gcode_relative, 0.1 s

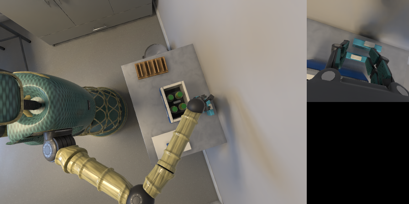R 912 -71 144, 46 10 -88, 20 -98 0, 56. Base. Camera 599 -111 1154, 0 8 -100, 99 -12 -1

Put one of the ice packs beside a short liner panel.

G91 G1 X0.6 Y-0.8 Z-1.2 A0.1 B0.3 C0.0 S56.0
